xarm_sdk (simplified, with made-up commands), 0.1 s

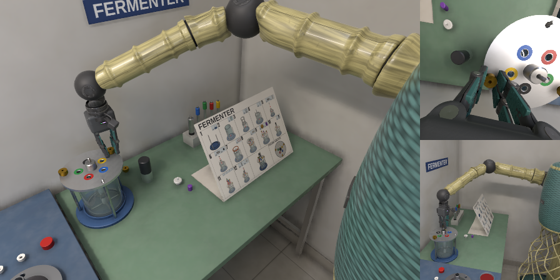R 917 -17 206, 0 -1 -100, 38 92 -1, 22. Base. Camera 208 408 784, 46 -66 -59, -83 -56 -2
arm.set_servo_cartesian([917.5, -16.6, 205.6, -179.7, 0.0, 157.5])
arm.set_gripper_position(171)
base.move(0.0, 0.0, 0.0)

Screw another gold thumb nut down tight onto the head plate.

arm.set_servo_cartesian([918.6, -15.8, 206.3, -179.7, 0.0, 141.2])
arm.set_gripper_position(0)
base.move(-0.1, 0.0, 0.0)
